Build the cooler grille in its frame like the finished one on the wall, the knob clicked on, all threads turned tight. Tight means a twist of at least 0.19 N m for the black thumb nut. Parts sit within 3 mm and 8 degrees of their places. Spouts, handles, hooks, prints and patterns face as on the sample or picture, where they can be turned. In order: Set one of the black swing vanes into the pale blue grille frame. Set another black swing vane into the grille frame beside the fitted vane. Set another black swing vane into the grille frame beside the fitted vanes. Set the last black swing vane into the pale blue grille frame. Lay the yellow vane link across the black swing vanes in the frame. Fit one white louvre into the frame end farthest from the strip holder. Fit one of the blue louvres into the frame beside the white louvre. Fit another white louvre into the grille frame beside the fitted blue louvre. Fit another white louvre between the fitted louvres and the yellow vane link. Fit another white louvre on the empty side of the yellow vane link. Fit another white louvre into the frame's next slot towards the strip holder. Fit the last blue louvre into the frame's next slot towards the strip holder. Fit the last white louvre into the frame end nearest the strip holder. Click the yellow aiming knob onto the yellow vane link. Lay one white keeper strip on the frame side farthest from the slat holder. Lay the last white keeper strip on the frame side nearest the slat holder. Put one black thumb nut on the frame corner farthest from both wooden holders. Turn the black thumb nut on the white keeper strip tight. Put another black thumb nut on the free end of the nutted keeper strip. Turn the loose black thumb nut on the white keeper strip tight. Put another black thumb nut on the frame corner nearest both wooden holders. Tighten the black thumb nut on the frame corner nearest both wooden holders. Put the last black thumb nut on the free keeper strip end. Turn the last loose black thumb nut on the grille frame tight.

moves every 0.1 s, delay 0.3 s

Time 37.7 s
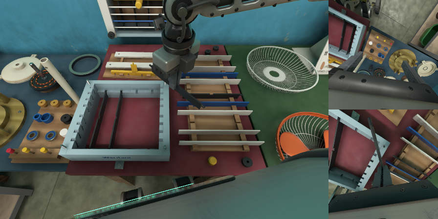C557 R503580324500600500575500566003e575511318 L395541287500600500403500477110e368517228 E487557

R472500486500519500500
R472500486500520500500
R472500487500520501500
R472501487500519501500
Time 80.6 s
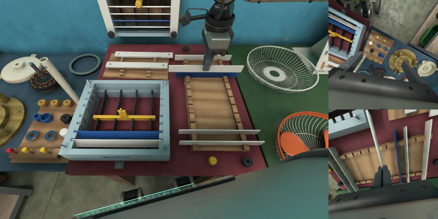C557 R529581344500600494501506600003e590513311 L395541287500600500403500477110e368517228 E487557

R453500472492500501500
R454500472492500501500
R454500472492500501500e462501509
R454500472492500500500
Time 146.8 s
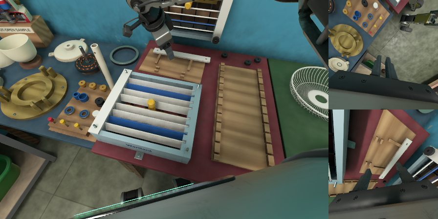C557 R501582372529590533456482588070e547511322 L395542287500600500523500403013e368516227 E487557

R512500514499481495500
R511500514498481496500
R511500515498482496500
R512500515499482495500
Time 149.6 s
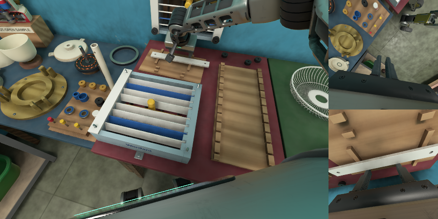C557 R516603390513587547404499527070e558522323 L395542287500600500523500403013e368516227 E487557

hold
R500501502
R501499503
R500493502
R500484500500500500500
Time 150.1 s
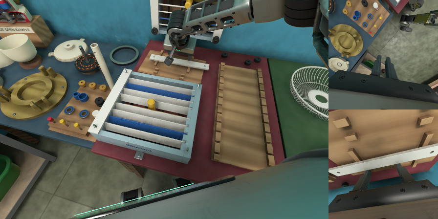C557 R515603387513588547404500527070e559521323 L395542287500600500523500403013e368516227 E487557

R499470499500501500500
R500460500499503501500
R500460498498509503500
R500469496497514504476
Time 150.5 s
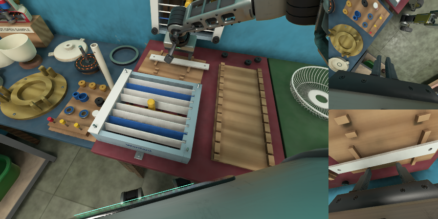C557 R515600387513588546404500527070e560519323 L395542287500600500523500403013e368515227 E487557

R499483494497517505500
R499494494497518506500
R499500493497518506500
R499501493497518506500e494499501
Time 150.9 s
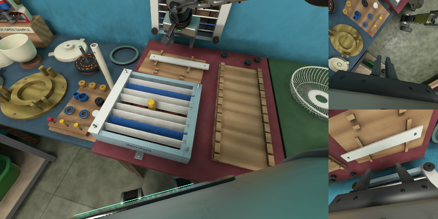C557 R515585386515589542408497539052e561512322 L395542287500600500523500403013e368516227 E487557

R498500493497518505500
R498500493497518505500
R499501493496518506500
R499500493497518506500
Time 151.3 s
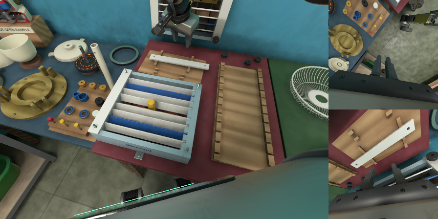C557 R515583383517592534422492562046e560512322 L395542287500600500523500403013e368515227 E487557

R499500493497518506500
R497500492497518506500
R498500493496518505500
R498500493496518505500
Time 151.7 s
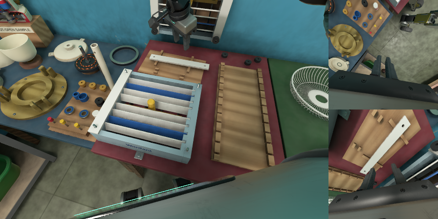C557 R514583380518595525442490581046e558512322 L395542287500600500523500403013e368516227 E487557

R498501493497518506500
R498500494497518506500
R498500494497517506500
R498500495497517505500
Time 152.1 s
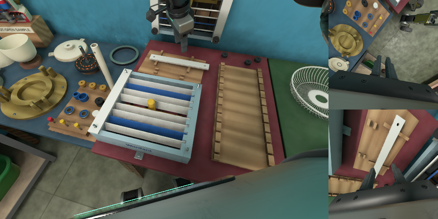C557 R513583377515598515466491594046e558513323 L395542287500600500523500403013e368516227 E487557

R499500497497518505500
R499500500497518506500
R501500506497518506500
R502503512497517505500
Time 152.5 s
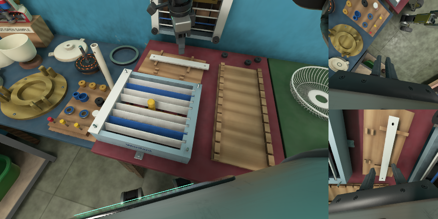C557 R512583375510599508492493599046e559514323 L395542287500600500523500403013e368516227 E487557

R502514513497513504500
R502525511498508503500
R501526507
R500520503501501500500
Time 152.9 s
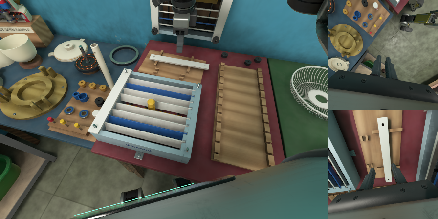C557 R513583377503600502519498598046e558516323 L395542287500600500523500403013e368516227 E487557

R500515501
R500513499500500500500
R500508500
hold
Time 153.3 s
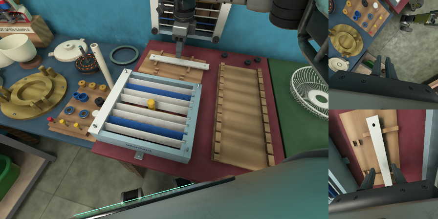C557 R513593380500600500526500596046e555523324 L395542287500600500523500403013e368516227 E487557

hold
hold
R500504500
R500508500
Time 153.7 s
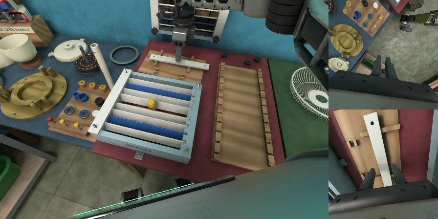C557 R513596380500600500526500596046e554525324 L395542287500600500523500403013e368516227 E487557

R500513500
R500515500
R500512500
R501508500501500500460
R501504500501500500460
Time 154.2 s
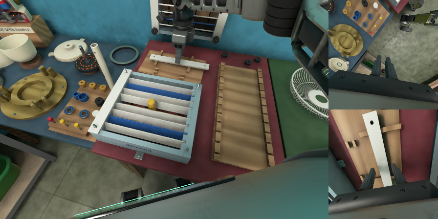C557 R513599380500600500526500596046e554527324 L395542287500600500523500403013e368516227 E487557

R500501500500500500463
hold
hold
hold
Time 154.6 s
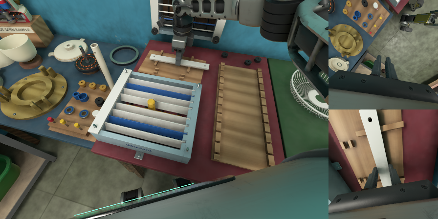C557 R513603380500600501526499596030e553528324 L395542287500600500523500403013e368516227 E487557

hold
R500494500
R500485500
R501471499500501500500
R501463496500502500500e510475499
R501460488500507500500
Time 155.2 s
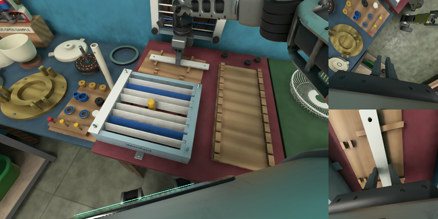C557 R513603380500600500526500597030e553528324 L395542287500600500523500403013e368516227 E487557

R501465479500513500500
R502476472499517500500
R503489470499518500500
R503496469499519500500
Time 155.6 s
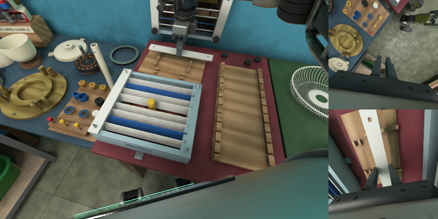C557 R513588378500600501531499595030e558519323 L395542287500600500523500403013e368515227 E487557

R503499469500519500500
R503499469500519500500
R502500470500519500500
R502499470499519500500
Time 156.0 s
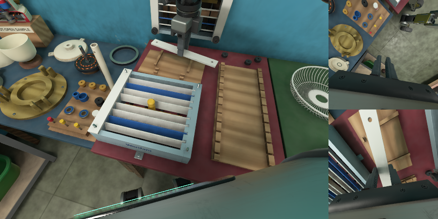C557 R514582366500600500554500584030e568511320 L395542287500600500523500403013e368515227 E487557

R502499469499519500500
R503499469500519500500e513491493
R503499470500519500500e512491493
R502499470500519500500e512492493
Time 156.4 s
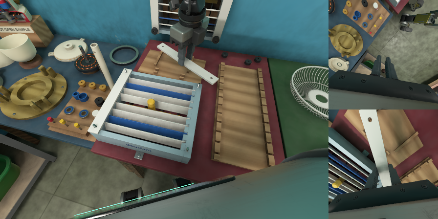C557 R515582353500600500575499566030e576508318 L395542287500600500523500403013e368515227 E487557

R503500469499519500500e509494494
R503499469499519500500
R503499470500519500500
R502500470500519500500
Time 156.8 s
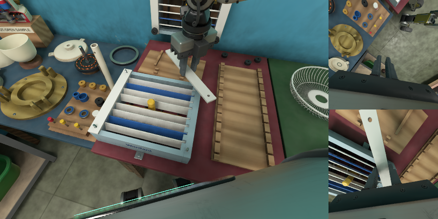C557 R516582340500600501590500543030e581505315 L395542287500600500523500403013e368516227 E487557

R502499469500519500500
R502499469499519500500
R503499470499519500500
R503500471500518500500
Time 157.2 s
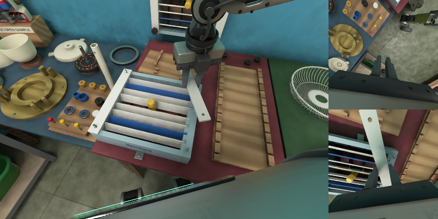C557 R518581327500600501599500516030e584503312 L395542287500600500523500403013e368516227 E487557

R502501472500517500500
R502505478500513500500e498498500
R501508487500509500500e497499501
R500508494e497501502
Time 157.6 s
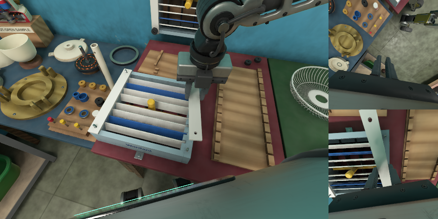C557 R519581314500600500599500489030e587502311 L395542287500600500523500403013e368516227 E487557

R500506498
hold
hold
hold
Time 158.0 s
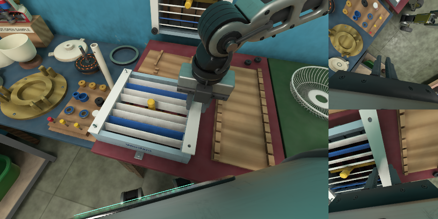C557 R519584307500600500597500475030e586502311 L395542287500600500523500403013e368515227 E487557

R500501501499500500500
R499503501498501499500
R499507500
R500511500
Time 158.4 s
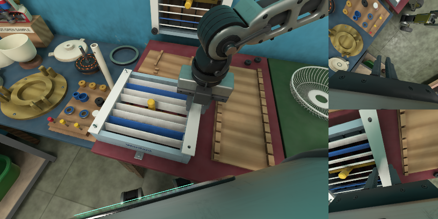C557 R519585307500600500597500475030e586502311 L395542287500600500523500403013e368516227 E487557

R500512500
R500510500
R500507500
R500506500
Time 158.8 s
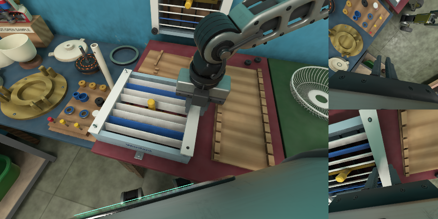C557 R519588307501600498597499474030e584504312 L395542287500600500523500403013e368516227 E487557

hold
hold
hold
R500501500499500500512
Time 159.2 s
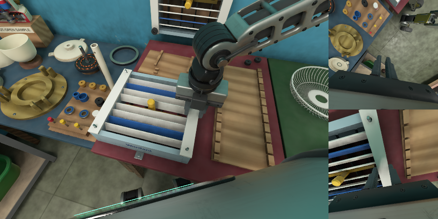C557 R519591307501600499597499474030e583506314 L395542287500600500523500403013e368516227 E487557

hold
hold
hold
R500496500
R500489500
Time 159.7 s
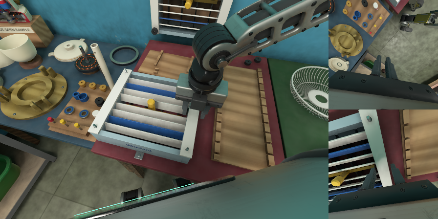C557 R519592307501600499597499474042e583506314 L395542287500600500523500403013e368516227 E487557

R503483499500497500500
R507480499500492500500
R513483503500487500500
R519492509500484500500e522499486
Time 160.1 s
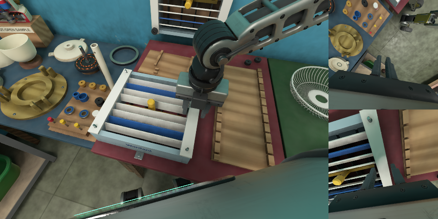C557 R519590307501600499597499474042e584505313 L395542287500600500523500403013e368516227 E487557

R523498516500482500500e523503485
R525500522500481500500e524506484
R526500526500481500500
R526501528500481500500e523515485
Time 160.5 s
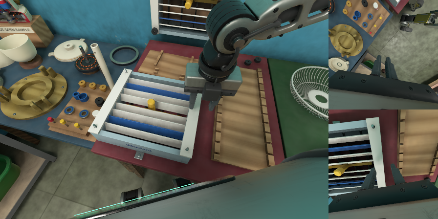C557 R524583309501600499600499491042e591503308 L395542287500600500523500403013e368516227 E487557

R527500529500481500500e520517486
R528500530500481500500e517514487
R527500532500481500500e512507490
R527501532500481500500e507504493
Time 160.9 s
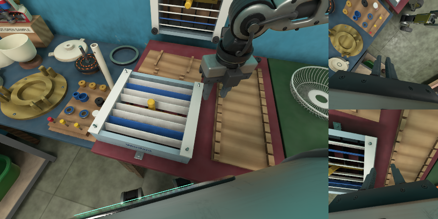C557 R535583319501600499598499518042e601507301 L395542287500600500523500403013e368516227 E487557

R527501531501480500500
R527500531501480500500
R527499531500481500500
R527500531500481500500
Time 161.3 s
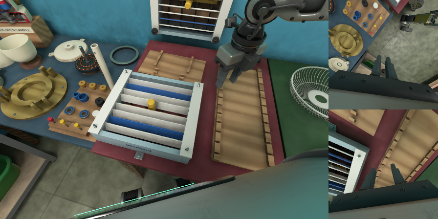C557 R547583332501600499590500544042e606511297 L395542287500600500523500403013e368516227 E487557

R528500531501481500500
R528500531501481500500
R527500532500481500500
R526501532500480500500
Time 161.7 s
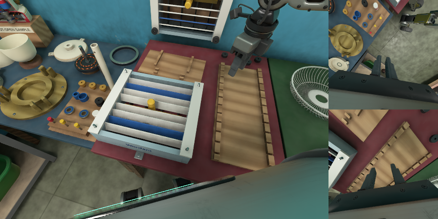C557 R558583345500600499574500567042e608513296 L395542287500600500523500403013e368515227 E487557

R527500531501480500500e491498510
R527500531501481500500
R527500531501481500500
R527503531500480500500
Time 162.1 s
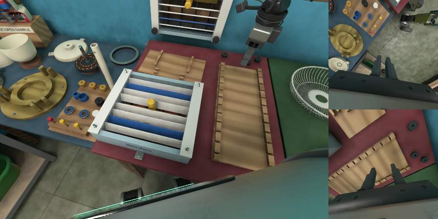C557 R570583359500600499552501585042e606514298 L395542287500600500523500403013e368515227 E487557

R527507530500481500500
R525513529500482500500
R520518523501486500500
R511521513
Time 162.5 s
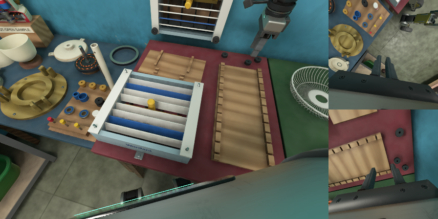C557 R581584372500600499527501596042e600515304 L395542287500600500523500403013e368516227 E487557

R504520504501497499500
R501517501500499499500
R500515500
R500514500
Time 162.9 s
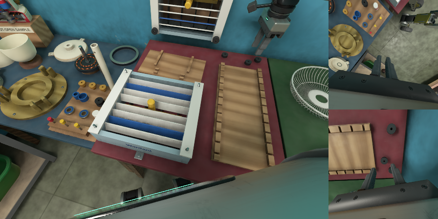C557 R589591381499600500508501600042e593521311 L395542287500600500523500403013e368516227 E487557

R500510500
R500504500
hold
hold
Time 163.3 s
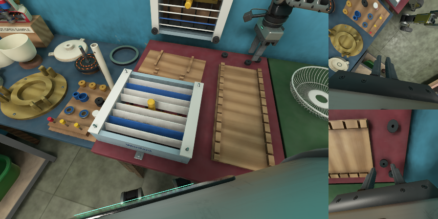C557 R590598381500600499507501600042e591524312 L395542287500600500523500403013e368516227 E487557

hold
R500505501
R500510501
R499516500
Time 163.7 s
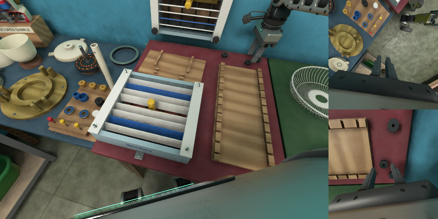C557 R590599381500600500507500600042e591525312 L395542287500600500523500403013e368515227 E487557

R499517500
R499514501
R500509500501500500460
R500504500501500500460
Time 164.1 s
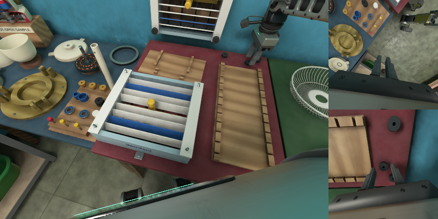C557 R590603381500600499507501600042e590527313 L395542287500600500523500403013e368515227 E487557

R501502500500500500474
hold
hold
hold
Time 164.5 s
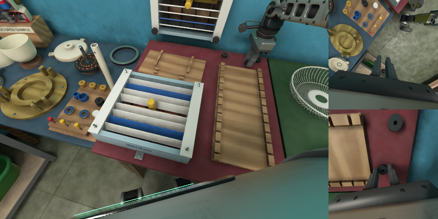C557 R589606382500600500507500600026e589529313 L395542287500600500523500403013e368516227 E487557

R501495500
R500486500
R499471499500499500500
R496459497500498500500
R487455492500495500500
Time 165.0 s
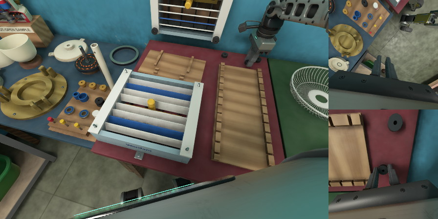C557 R589606382500600500507500600026e589529313 L395542287500600500523500403013e368515227 E487557

R477458486500490500500e515474488
R467470479500486500500e514478488
R460483475499483500500e510485490
R456493473499481501500
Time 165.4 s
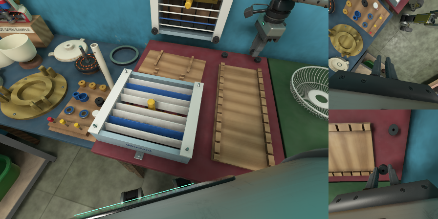C557 R587591380500600500503500600026e594520310 L395542287500600500523500403013e368515227 E487557

R455497473499481501500
R456499473500481500500
R456500474500481500500
R455500474500481501500
